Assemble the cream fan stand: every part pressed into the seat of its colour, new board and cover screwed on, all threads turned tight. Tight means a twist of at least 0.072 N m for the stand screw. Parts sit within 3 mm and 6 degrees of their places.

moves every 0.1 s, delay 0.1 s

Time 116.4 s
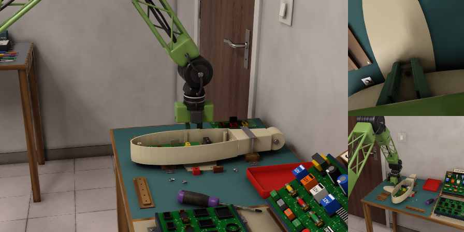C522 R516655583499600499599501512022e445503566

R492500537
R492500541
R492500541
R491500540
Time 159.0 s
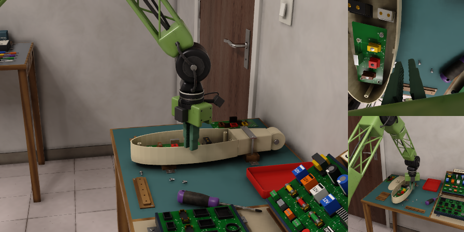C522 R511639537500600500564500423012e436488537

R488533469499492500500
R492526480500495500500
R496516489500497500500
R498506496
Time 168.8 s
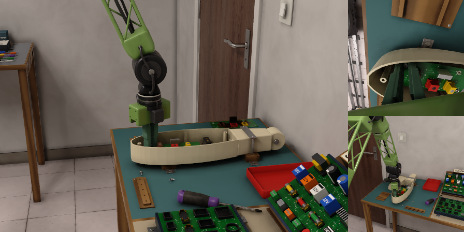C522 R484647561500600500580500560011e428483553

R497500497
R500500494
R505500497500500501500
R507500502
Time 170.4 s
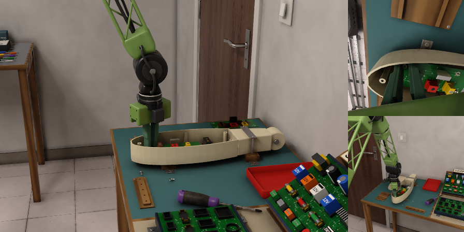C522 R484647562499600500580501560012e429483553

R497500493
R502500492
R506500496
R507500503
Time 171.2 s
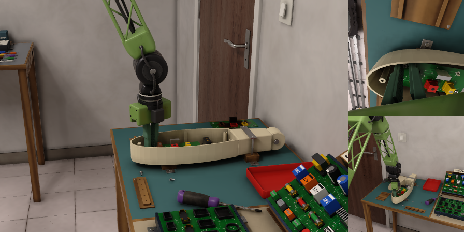C522 R484647562499600500580501560012e429483553

R497500492
R502500492
R506500497
R507500503
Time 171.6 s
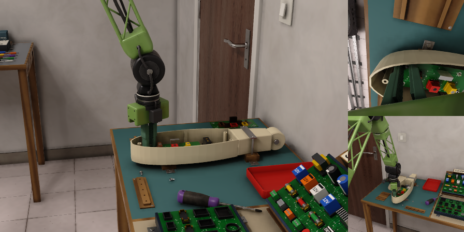C522 R484647561500600500580499560012e428482552

R503500507
R498501508
R494501503
R493500497
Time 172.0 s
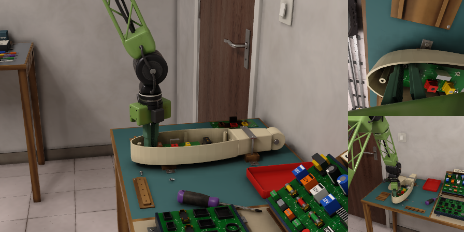C522 R484647562500600500580501560012e428483553

R497499493
R502500492
R506500496
R507500503
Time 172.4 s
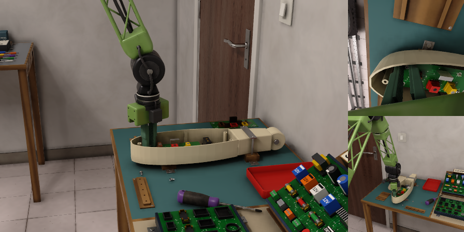C522 R484647561500600500580499560013e428482552

R503500507
R498500508
R494500504
R493500497
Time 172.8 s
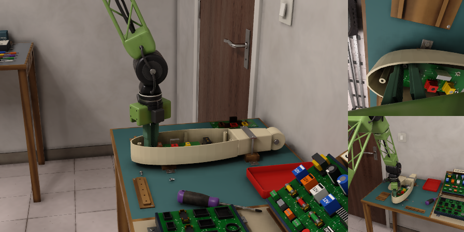C522 R484647562499600500580501560012e429483553

R497500493
R502500492
R506500496
R507500503
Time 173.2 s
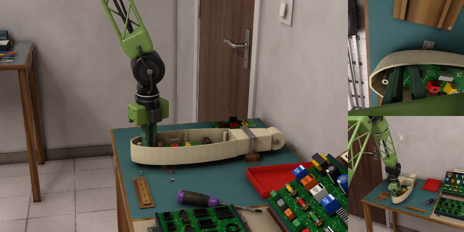C522 R484647561500600500580499560013e428482552

R503500507
R498500508
R494500504
R493500497
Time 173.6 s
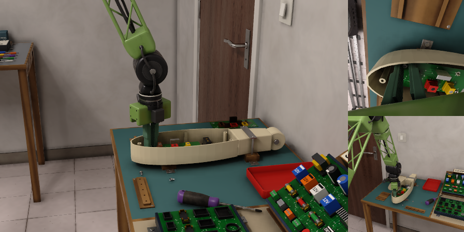C522 R484647562500600500580501560012e428483553

R497500492
R502500492
R506500496
R507500503
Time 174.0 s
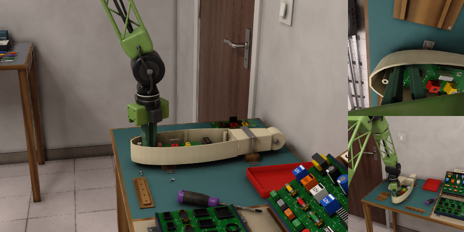C522 R484647561500600500580499560012e429483552

R503500507
R498500508
R494501503
R493500497
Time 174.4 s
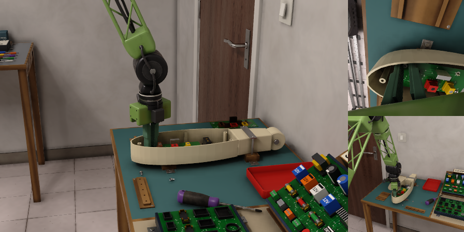C522 R484647562499600500580501560012e429483553

R497500493
R502500492
R506500496
R507500503
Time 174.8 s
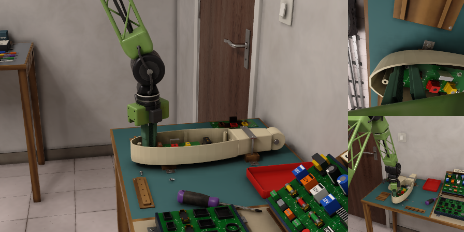C522 R484647561500600500580499560013e428482552

R503500508
R498500508
R494500503
R493500497
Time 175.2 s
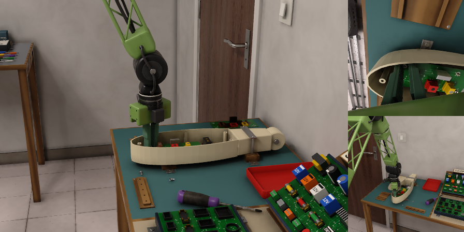C522 R484647562499600500580501560012e429483553

R497500493
R502500492
R506500496
R507500503
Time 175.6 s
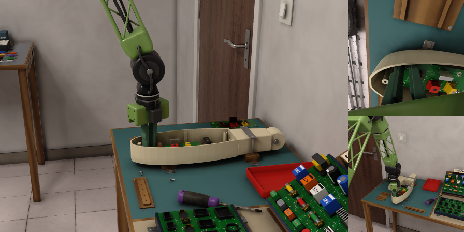C522 R484647561500600500580499560013e428482552

R503500507
R498500508
R494500504
R492500498
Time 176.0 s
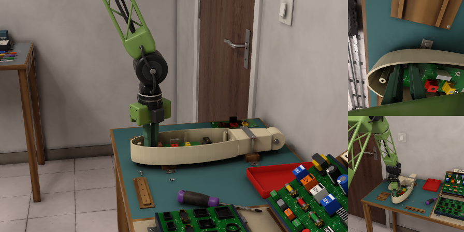C522 R484647562499600500580501560012e429483553

R494500496
hold
hold
R499500494
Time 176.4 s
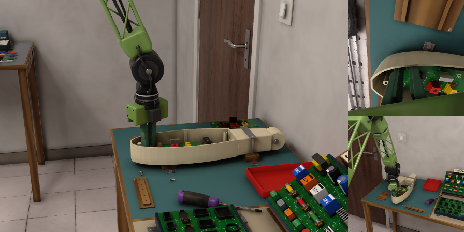C522 R483647562501600500580499560013e428482553

R502500492
R506500496
R507500502
R503500507
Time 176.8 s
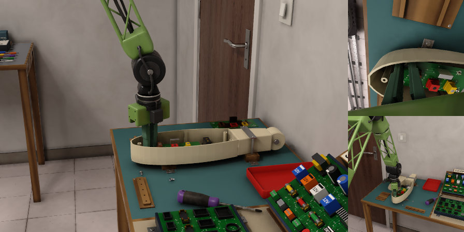C522 R484647561500600501580499560011e428482552

R498501508
R494501503
R493500497
R497500493
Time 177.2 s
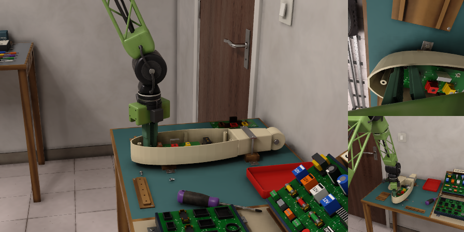C522 R484647562500600500580501560011e428483553

R502500492
R506500496
R507500503
R503500507
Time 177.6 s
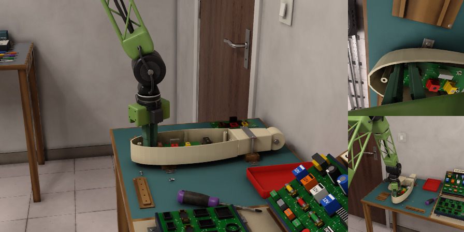C522 R485647561500600500580500560012e429483552

R498500508
R494500504
R493500497
R497500492
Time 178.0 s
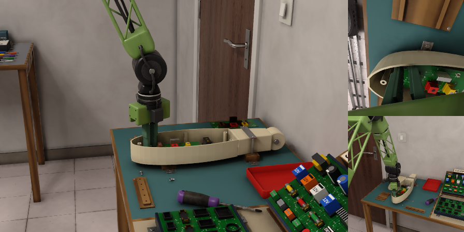C522 R484647563500600500580501560011e428483553

R502500492
R505500497
R507500503
R504500507
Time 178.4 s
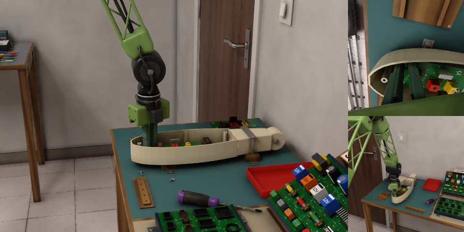C522 R484647561500600500580500560011e428483552

R498500507
R494500503
R493500497
R497500493
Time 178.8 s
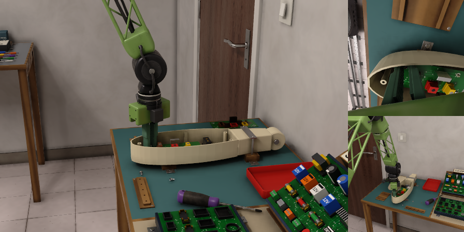C522 R484647562500600500580501560011e428482553

R502500492
R506500496
R507500503
R503500508
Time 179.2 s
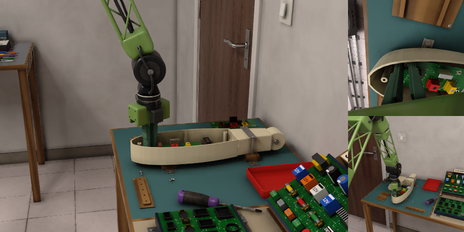C522 R484647561500600500580500560011e429483552

R498500508
R494501503
R493500497
R497500493
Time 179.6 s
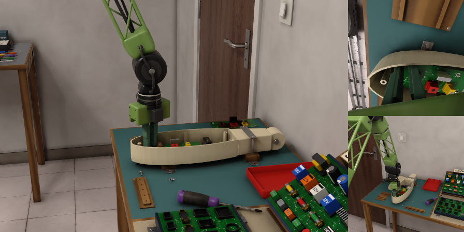C522 R483647562500600500580500560012e428482553

R502500492
R506500496
R507500503
R503500508
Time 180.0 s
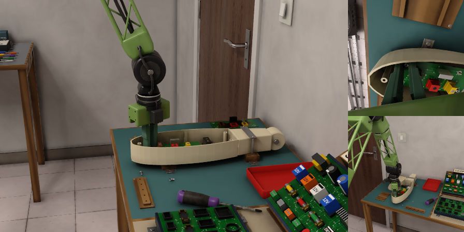C522 R485647561500600500580500560011e429483552

R498500508
R494500503
R493500497
R497500493
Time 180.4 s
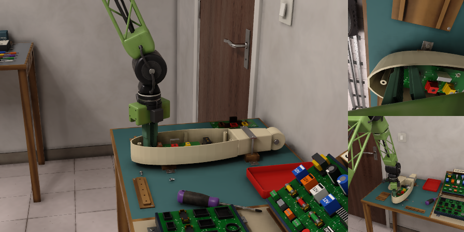C522 R484647562500600500580501560011e428483553

R502500492
R506500496
R507500503
R503500507
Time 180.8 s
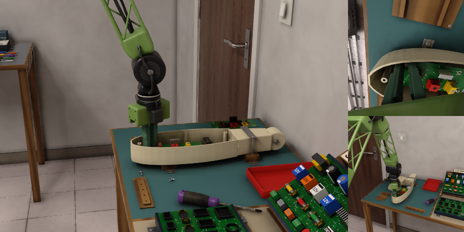C522 R484647561500600500580500560011e429483552

R498500508
R494500504
R492500497
R497500492
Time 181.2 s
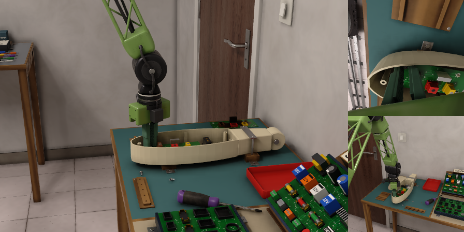C522 R484647563500600500580501560011e428483553

R503500492
R506500496
R507501503
R503500507
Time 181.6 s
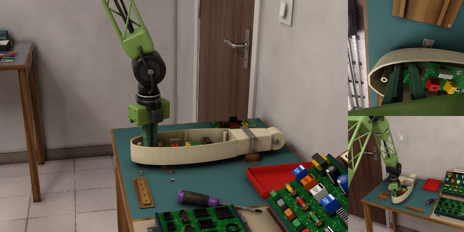C522 R484647561500600500580500560011e428483552

R498500508
R494500504
R493500497
R496500492
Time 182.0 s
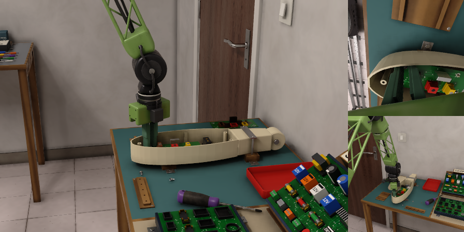C522 R484647563500600500580501560011e428482553

R502500492
R506500497
R507500503
R503500507
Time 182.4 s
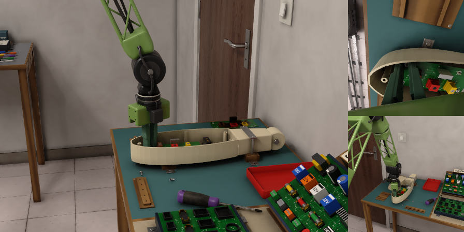C522 R484647561500600500580500560011e428483552

R498501507
R494500503
R493500497
R497500493
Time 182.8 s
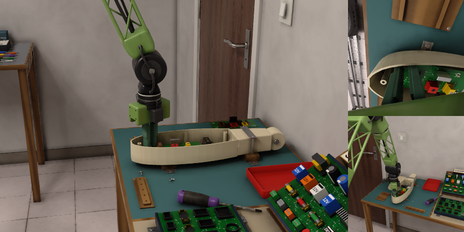C522 R484647562500600500580500560011e428482553

R502501492
R506500496
R507500503
R503500507
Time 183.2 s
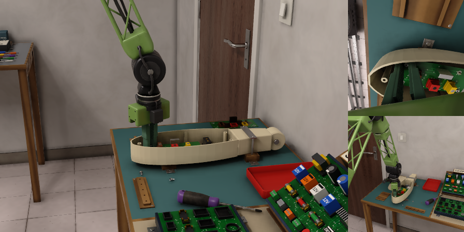C522 R484647561500600500580500560011e428483552

R498500508
R494500503
R493500497
R497500493
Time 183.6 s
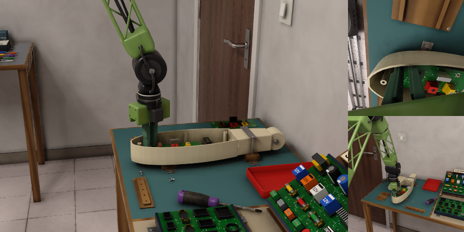C522 R484647562500600500580501560011e428482553

R502500492
R506500496
R507500503
R503501508
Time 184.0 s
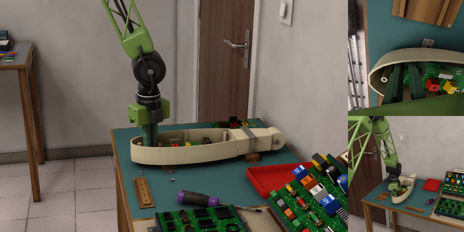C522 R484647561500600500580500560011e428483552

R498500508
R494500503
R492500497
R494500496
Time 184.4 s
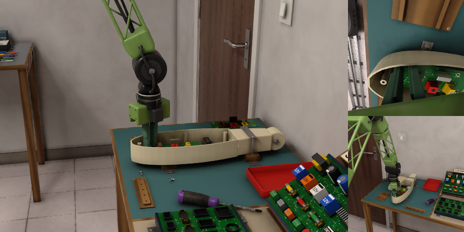C522 R484647562500600500580501560012e428482553

hold
hold
hold
R499500494
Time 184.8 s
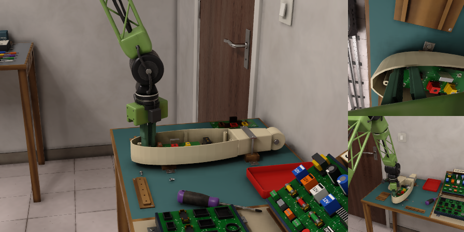C522 R483647562501600500580499560013e428482553

R502500492
R506500496
R507500502
R503500507
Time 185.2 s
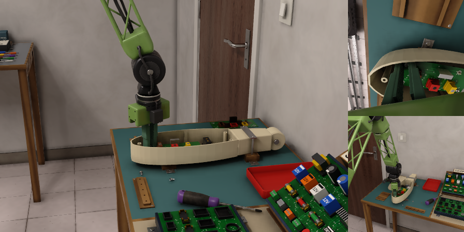C522 R484647561500600501580499560011e428482552

R498501508
R494501503
R493500497
R497500493
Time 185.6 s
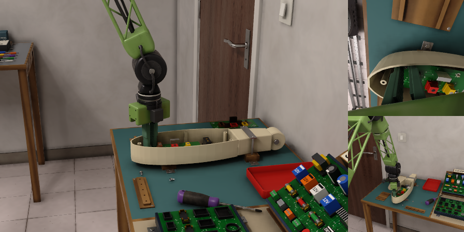C522 R484647562500600500580501560011e428483553

R502500492
R506500496
R507500503
R503500507
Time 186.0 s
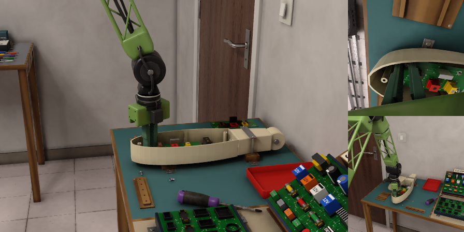C522 R485647561500600500580500560011e429483552

R498500508
R494500503
R493500497
R497500493
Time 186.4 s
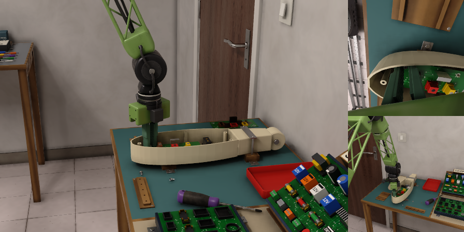C522 R484647562500600500580501560011e428483553

R502500492
R506500496
R507500503
R503500508
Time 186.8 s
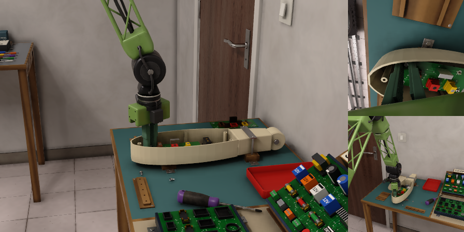C522 R485647561500600500580500560011e429483552

R498500508
R494500503
R493500497
R497500493
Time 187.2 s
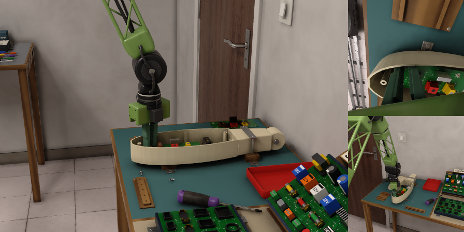C522 R484647563500600500580501560011e428482553

R502500492
R506500496
R507500503
R503500507
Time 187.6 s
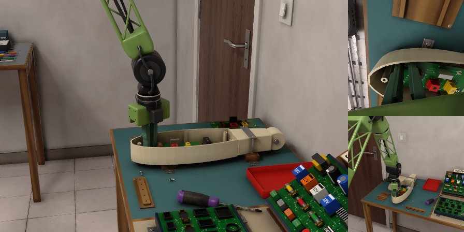C522 R484647561500600500580500560011e429483552

R499500508
R498500503
R499500497501499499500
R500500497501493500500
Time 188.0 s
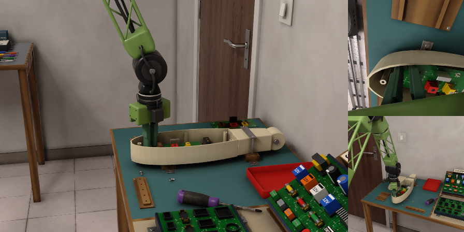C522 R484647562500600499580501560012e429483553

R500500498500488500500
R500500500500487500500
R500500500500488500500
R500500500500493500500
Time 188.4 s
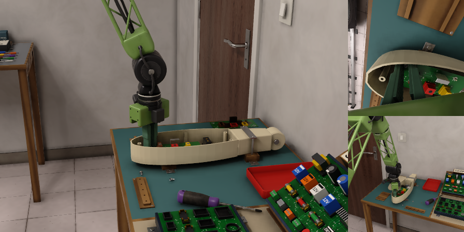C522 R484647562500600500570500571011e428483553

hold
hold
hold
R501500500500500500488
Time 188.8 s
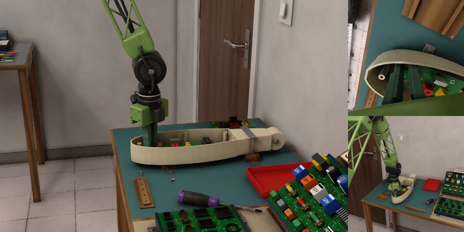C522 R484647562500600500566500575011e428483552

R500501500
hold
hold
hold
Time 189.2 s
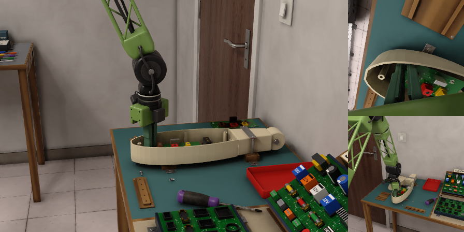C522 R484647562500600500566500576007e428483552

hold
R500501500
hold
R500501500500502500500
R500501500500512500500
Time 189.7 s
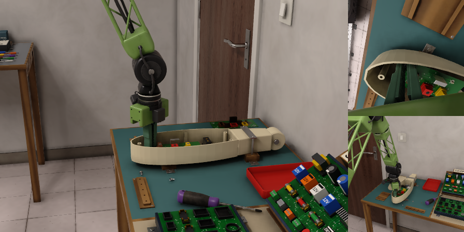C522 R484647562500600500566500576007e428483553

R500501500500523500500
R500501500500528500500
R500501500500529500500
R500501500500529500500
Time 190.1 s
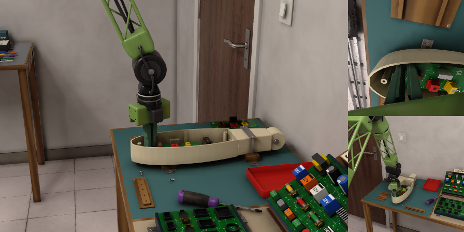C522 R484647562500600500584500554007e428483553

R500501500500527500500
R500501500500517500500
hold
R500501500500501500500
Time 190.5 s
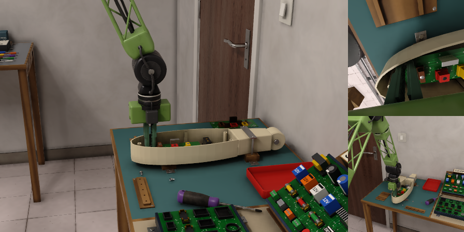C522 R484647562500600500598500520007e428483552

hold
R500501500500500500510
R500501500500500500505
hold
